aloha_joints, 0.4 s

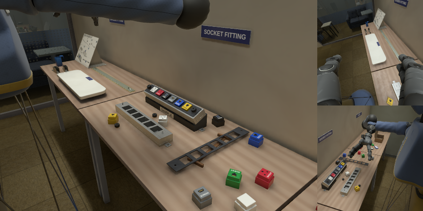R joints 77 24 -62 141 -66 -16 -139, 458 206 1312, 8 80 -59, 94 -26 -22, 152, tips 0 -92 177, 15 90 178, -15 90 178. Torso joints 854. Base. Camera 92 -992 1396, 51 75 -43, 82 -58 -4
[1.348, 0.421, -1.084, 2.468, -1.151, -0.279, -2.422, 1.00, 0.000, -0.092, 0.177, 0.015, 0.090, 0.178, -0.015, 0.090, 0.178, 0.854, 0.000, 0.000, 0.000]

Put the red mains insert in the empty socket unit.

[1.384, 0.472, -1.118, 2.449, -1.227, -0.264, -2.287, 1.00, 0.000, -0.092, 0.177, 0.015, 0.090, 0.178, -0.015, 0.090, 0.178, 0.855, 0.000, 0.000, 0.000]
